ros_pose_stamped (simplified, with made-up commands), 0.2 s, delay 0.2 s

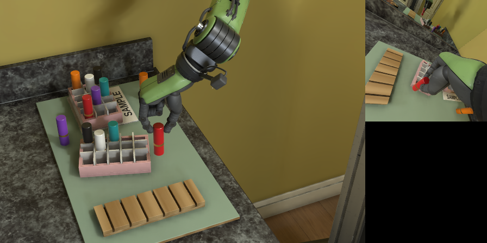R 323 -434 127, 0 -5 -100, 60 -80 4, 8, tips 15 30 124, 15 63 125, 7 44 67, -10 41 59. Base. Camera 1030 86 814, -66 -43 -61, -55 84 0
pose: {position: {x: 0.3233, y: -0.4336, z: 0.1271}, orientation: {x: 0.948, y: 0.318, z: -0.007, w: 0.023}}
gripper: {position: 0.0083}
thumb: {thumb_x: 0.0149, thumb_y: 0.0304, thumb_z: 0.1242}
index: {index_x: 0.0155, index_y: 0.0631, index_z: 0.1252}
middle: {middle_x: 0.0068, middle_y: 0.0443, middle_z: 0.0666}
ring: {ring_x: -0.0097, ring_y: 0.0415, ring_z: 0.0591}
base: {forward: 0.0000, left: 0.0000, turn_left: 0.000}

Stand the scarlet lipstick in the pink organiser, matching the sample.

pose: {position: {x: 0.3335, y: -0.4626, z: 0.1288}, orientation: {x: 0.984, y: 0.175, z: -0.003, w: 0.028}}
gripper: {position: 0.0000}
thumb: {thumb_x: 0.0152, thumb_y: 0.0370, thumb_z: 0.1226}
index: {index_x: 0.0162, index_y: 0.0573, index_z: 0.1237}
middle: {middle_x: 0.0068, middle_y: 0.0444, middle_z: 0.0666}
